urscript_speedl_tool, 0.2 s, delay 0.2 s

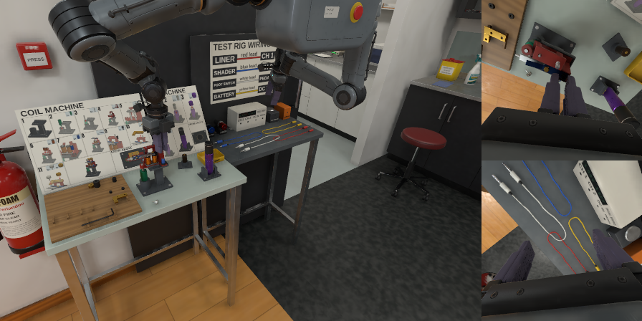R 166 425 1307, -17 98 11, -17 -14 97, 94. L -258 483 870, 0 100 0, 64 0 77, 12. Base. Camera 1523, 2 51 86, 100 -5 0

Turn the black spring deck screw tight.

speedl(in_tool([0.000, 0.000, 0.000, 0.00, 0.00, 0.00]), a=5) # right
rq_move(0) # right
speedl(in_tool([0.004, 0.019, 0.002, 0.00, 0.00, -2.01]), a=5) # left
rq_move(222) # left
set_base([0.000, 0.000, 0.00])
